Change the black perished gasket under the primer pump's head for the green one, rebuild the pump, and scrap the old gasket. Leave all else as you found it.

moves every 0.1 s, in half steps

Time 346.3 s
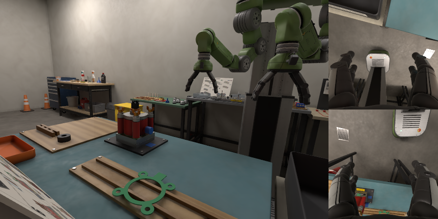C511 R550515464500600500593500463126t518426647i518574647m482574647r482426647e612478503 L602515393500600500407500537126t518574647i518426647m482426647r482574647e664468437

R504498501 L504498501t500499500i500501500m500501500r500499500
R510498495t500505500i500495500m500495500r500505500 L515498507499498502500t500495500i500505500m500505500r500495500
R520498483501498498500 L533496515499496504500i500505500m500505500r500495500
R538496468501496496500t500504500i500496500m500496500r500504500 L556496527498492508500t500495500i500505500m500505500r500495500
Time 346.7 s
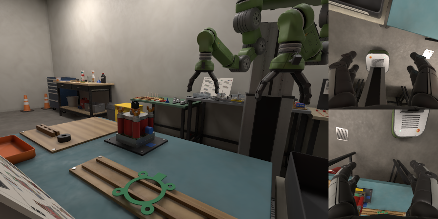C511 R553515462501600500593499464122t518431647i518569647m482569647r482431647e613478503 L606515395498600499406498535122t518569647i518431647m482431647r482569647e667470439

R554494450502494494500t500503500i500496500m500496500r500504500 L580494539496488511500t500497500i500504500m500504500r500496500
R569494438500492494500t500503500i500496500m500496500r500504500 L596494548498484514500t500497500i500505500m500505500r500495500
R576494430501490492500t500503500i500496500m500496500r500504500 L601492550497482516500t500497500i500504500m500504500r500496500
R576496428501490490500t500503500i500496500m500496500r500504500 L602494548498482514500t500497500i500504500m500504500r500496500
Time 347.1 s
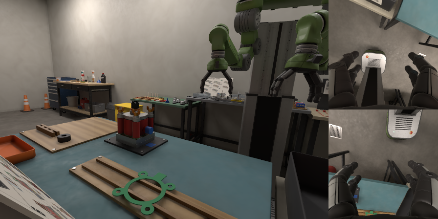C511 R567515448506600502595495470113t518435647i518564647m482564647r482436647e613476501 L625513404487599495404488524112t518565647i518437647m482437647r482563647e686480450

R574494428501490490500t500503500i500496500m500496500r500504500 L601494550498484514500t500497500i500504500m500504500r500496500
R572496427501490492500t500503500r500504500 L596494548498484512500t500497500i500504500m500504500r500496500
R573494425501492492500t500503500i500497500m500497500r500504500 L591496545496486511500t500497500i500504500m500504500r500496500
R575494426501492490500t500503500i500497500m500497500r500504500 L572496536497488510500t500497500i500504500m500504500r500496500
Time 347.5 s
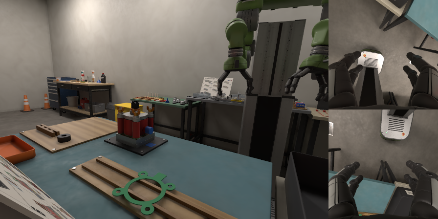C511 R582514433512599505596490476105t518439647i518560647m482560647r482441647e611473495 L644512413478597490403479514103t518561647i518441647m482441647r482559647e705486466

R574494428501492490500t500503500i500496500m500496500r500504500 L550498527500492506500t500497500i500504500m500504500r500496500
R574494428501490492500t500503500r500504500 L529500516501496503500t500497500i500504500m500504500r500496500
R575494426499490491500t500503500i500496500m500496500r500504500 Lt500497500i500504500m500504500r500496500
R575496426499490489500t500503500i500496500m500496500r500504500e500484443 Lt500496500i500504500m500504500r500496500e500502500
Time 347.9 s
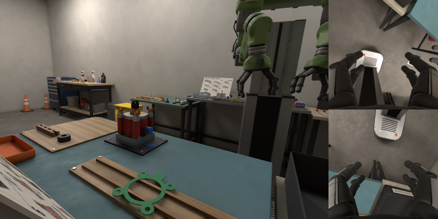C511 R599513417517598508597484482097t518443647i518556647m482556647r482446647e610471485 L649512416476596490403477512095t518557647i518446647m482446647r482554647e712487472

R573496425501492490500t500503500r500504500e502476442 Lt500496500i500504500m500504500r500496500
R567494431501492492500t500503500i500496500m500496500r500504500e504474442 Lt500496500i500505500m500505500r500495500e498500499
R559494443499494491500t500503500i500496500m500496500r500504500e506482449 Lt500497500i500505500m500505500r500495500
R545496460498496493500t500504500i500496500m500496500r500504500e504492463 Lt500497500i500505500m500505500r500495500
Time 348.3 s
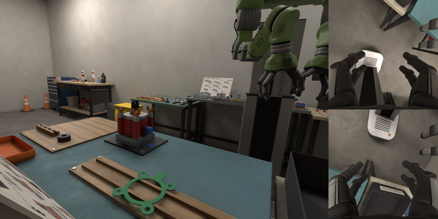C511 R612512404523597511597479487089t518446647i518551647m482551647r482450647e611465473 L649512416476597490403477512085t518552647i518451647m482451647r482549647e712487472

R528496473t500504500i500496500m500496500r500504500 L501498503t500496500i500505500m500505500r500495500
R513496487499498497500t500504500i500496500m500496500r500504500 Lt500496500i500505500m500505500r500495500
Rt500503500i500496500m500496500r500504500 Lt500496500i500505500m500505500r500495500
Rt500503500i500496500m500496500r500504500 Lt500496500i500505500m500505500r500495500
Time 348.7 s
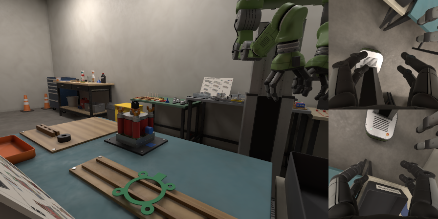C511 R615512401524597511597477489080t518451647i518547647m482547647r482455647e612465469 L649512416476597490403477512074t518548647i518457647m482457647r482543647e712487472

R499500502t500503500i500496500m500496500r500504500 Lt500496500i500505500m500505500r500495500
Rt500504500i500496500m500496500r500505500 Lt500496500i500505500m500505500r500495500
Rt500504500i500495500m500495500r500505500 Lt500496500i500505500m500505500r500495500
Ri500495500m500495500r500505500 Lt500495500i500505500m500505500r500495500
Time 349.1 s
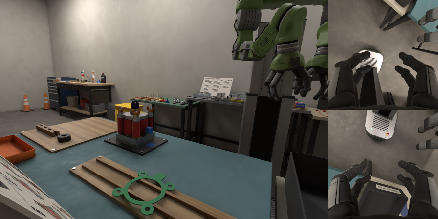C511 R615512401524597511597477489070t518456647i518542647m482542647r482460647e612465469 L649512416476597490403477512064t518542647i518463647m482463647r482537647e711487472

R501498503t500504500i500495500m500495500r500505500 L501498503t500495500i500505500m500505500r500495500
Rt500504500i500495500m500495500r500505500 Lt500495500i500505500m500505500r500495500
Rt500505500i500495500m500495500r500505500 Lt500495500i500505500m500505500r500495500
Rt500505500i500495500m500495500r500505500 Lt500495500i500505500m500505500r500495500
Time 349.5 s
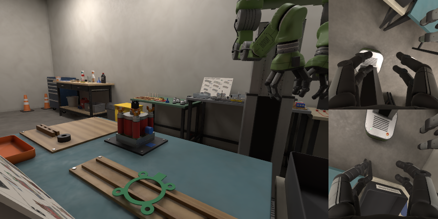C511 R615512401524597511597477489060t518461647i518536647m482536647r482465647e612465469 L649512416476597490403477512052t518536647i518468647m482468647r482532647e712487472

Rt500505500i500495500m500495500r500505500 Lt500495500i500505500m500505500r500495500
Rt500505500i500495500m500495500r500506500 Lt500495500i500505500m500505500r500495500
Rt500505500i500494500m500494500r500506500 Lt500495500i500505500m500505500r500495500 B501498500
Rt500505500i500494500m500494500r500506500 Lt500494500i500505500m500505500r500495500 B504493498
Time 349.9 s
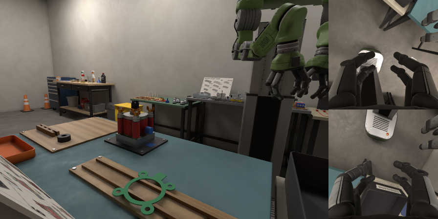C511 R614512401524597511597477489047t518467647i518530647m482530647r482472647e611465469 L649512416476597490403477512040t518530647i518474647m482474647r482526647e711487472

R499498502t500506500i500494500m500494500r500506500 Lt500494500i500505500m500505500r500495500 B508487497
Rt500506500i500494500m500494500r500506500 Lt500494500i500505500m500505500r500495500 B513480495
Rt500506500i500494500m500494500r500506500 Lt500494500i500505500m500505500r500495500 B517473493
Rt500506500i500494500m500494500r500506500 Lt500494500i500505500m500505500r500495500 B521466492
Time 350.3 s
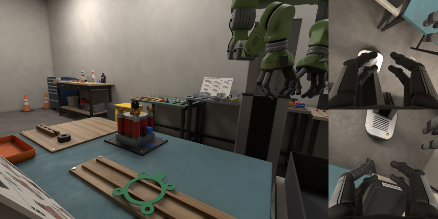C511 R602512400524597510597478487033t518474647i518523647m482523647r482479647e602465468 L637512414475596490404477513026t518522647i518480647m482480647r482520647e702487469

Rt500506500i500494500m500494500r500506500 Lt500494500i500505500m500505500r500495500 B525460491
Rt500506500i500494500m500494500r500506500 Lt500494500i500506500m500506500r500495500 B528455489
Rt500506500i500494500m500494500r500506500 Lt500494500i500506500m500506500r500494500 B530451488
Rt500506500i500494500m500494500r500506500 Lt500494500i500506500m500506500r500494500 B532447487
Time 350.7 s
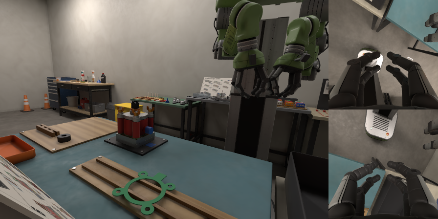C511 R576512398524597509596477484018t518482647i518516647m482516647r482486647e579465467 L611512411475597491404477516012t518514647i518486647m482486647r482514647e679487465

R499498504t500506500i500494500m500494500r500505500 Lt500497500i500502500m500502500r500498500 B534444487
Rt500506500i500495500m500495500 Lt500489495i500515493m500515493r500485493 B536441486
Rt500502499i500497499m500497499r500503499 Lt500498500i500502500m500502500r500498500 B537439485
Rt500510496i500485494m500485494r500514494 Lt500492497i500512495m500512495r500488495 B538438484
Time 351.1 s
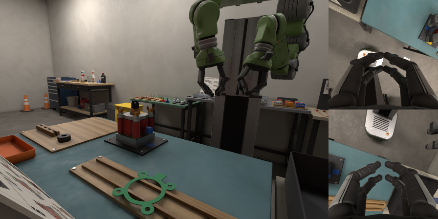C511 R542512398525597508595477480007t518488646i518511647m482511647r482491647e549465466 L578512409475597492405477520000t518508645i518493645m482493645r482507645e649487460

Rt500502500i500499500m500499500r500500499 Lt500493497i500510495m500511495r500489495 B539437485
Rr500497501 Lt500502501i500496501m500497501r500503501 B538438485
Li500495502m500496502r500504502 B537439485
B536442486
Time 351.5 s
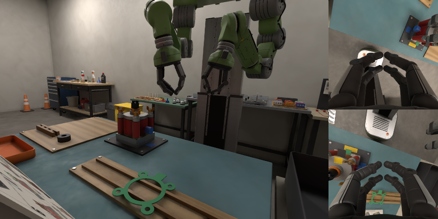C511 R507512399525596507594477476004t518490647i518510647m482510647r482491646e517465467 L543512409475597493406477525002t518509646i518491646m482491646r482509646e616487456

L505498504 B535444487
B532447487
B529452488
B527457490
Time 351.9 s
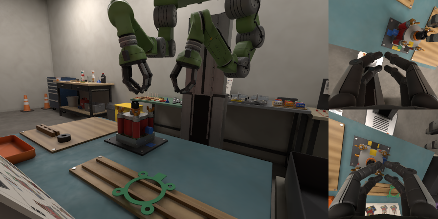C511 R477512401526596506593477472004t518490647i518510647m482510647r482490646e490465468 L514512409475597494407477528003t518510646i518490646m482491647r482510647e589487454

B524462491
B520468492
B516474493
B512480495
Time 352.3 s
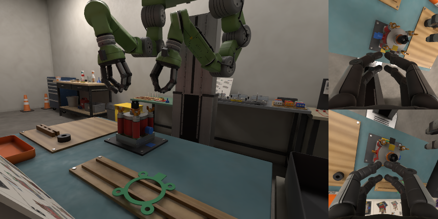C511 R460512402526596506593477470004t518490647i518510647m482510647r482490646e472465470 L497512410475597495407477530003t518510646i518490646m482491647r482510647e571487453

B508487497
hold
hold
hold
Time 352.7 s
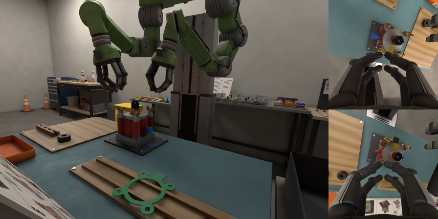C511 R458512403526596506593477470004t518490647i518510647m482510647r482490646e468465470 L495512410475597495407477530003t518510646i518490646m482491647r482510647e567487453

hold
hold
hold
hold
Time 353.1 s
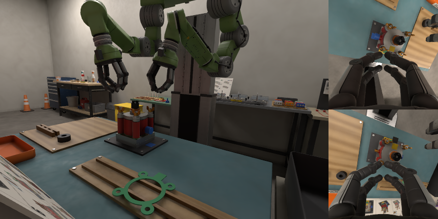C511 R458512402525597506593477470004t518490647i518510647m482510647r482490646e468465470 L495512410474597495408477530003t518510646i518490646m482491647r482510647e567487453

hold
hold
hold
hold
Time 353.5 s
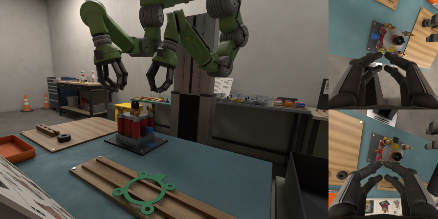C511 R458512402526597506593477470004t518490647i518510647m482510647r482490646e468465470 L495512410474597495408477530003t518510646i518490646m482491647r482510647e567487453

R504522499 L495520496500502500500
R505546497 L486544491
R508560496498498499500 L480560489498502499500
R511562497 L480562489498504499500
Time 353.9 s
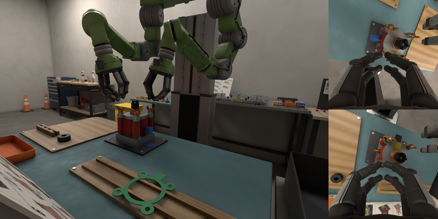C511 R459522401526596506593477471004t518490647i518510647m482510647r482490646e469470470 L492522408475597495408478532003t518510646i518490646m482491647r482510647e566490452

R513556500 L485554493
R511544504497496501500 L490544497501496503500
R510522503492474499500 L496524501505474504500
R505506504486448498500 L499506502511448504500
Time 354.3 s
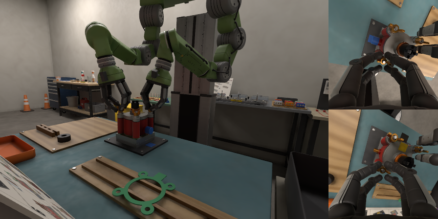C511 R461529401526597505596476484004t518490647i518510647m482510647r482490646e470475471 L490529407475597495405476520003t518510646i518490646m482491647r482510647e566493452

R501500503482428496500 L501498503518428504500
R499500502478416497500 L501500503522416505500
R500498500474406496500 L499498502525404506500
R501498503473396493500 L500498500528394505500
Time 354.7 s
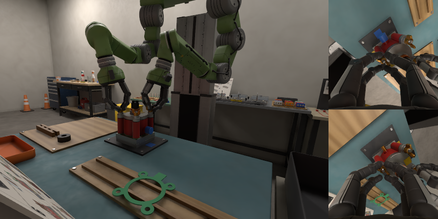C511 R461529401525597505584476548004t519490647i518510647m482510647r482490646e470473471 L490529407474597495414475456003t518510646i518490646m482491647r482509646e566494452

R501498503473390493500 L500498500530390506500
R501500503470390494500e500480500 L502498501530390506500
R499498502470390494500 L502500501530388506500r500502500
R501498503470392494500 L502500501530388506500r500502501
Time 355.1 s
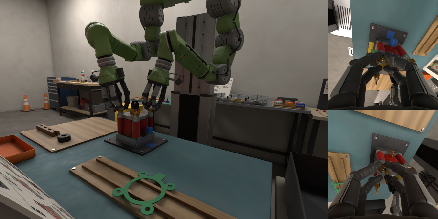C511 R461529401525597505522489597004t519490647i518510647m482510647r482490646e470469471 L490529407474597495475488404003t518510646i518490646m482491647r482508646e565496451

R501500503470392494500m500501500 L502500501530390506500r500503501
R499500502472390495500 L502500501530388506500
R499500502472390495500 L502502501530388506500r500505502
R500500500470390494500 L502502501530388506500
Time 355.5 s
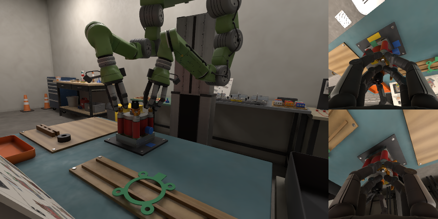C511 R461529402525597505446509584004t519490647i518510647m482509646r482490646e470466471 L490529407474596495553510416003t518510646i518490646m482491647r482507646e565497451

R500500500471390493500 L502502501530390506500r500506502
R498494499475406494500m500503501 L501498503526406504500r500505502
R494478500494482500500e497482497 L507480504506482500500r500504501
R492462499517566506500 L511462506482564496500
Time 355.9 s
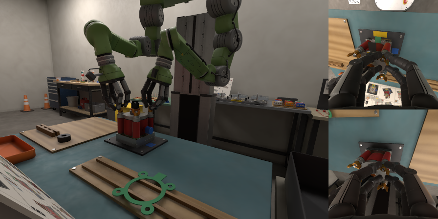C511 R460527401525597505420518558004t518490647i518510647m482511647r482490646e470464471 L490526407474597495579518441003t518510646i518490646m482491647r482513648e564498451

R494468500527610507500 L509470505470608494500r500501500
R499488502530618506500m500499500 L505488504468618494500r500498499
R501498503532618506500 L502498501468618494500r500497499
R500498500532618506500 L500500500468618494500r500497499
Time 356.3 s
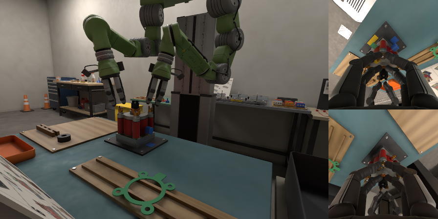C511 R460524401525597505492497600004t518490647i518510647m482511647r482490646e469465471 L491524407474596495508497400003t518510646i518490646m482491647r482512647e565495451

R500500500532618506500 L499500502469618492500
R501500503532618506500 L501498503468618494500
R501498503530618506500 L501498503468618494500r500499500
R501498503529618507500 L501500503468618494500
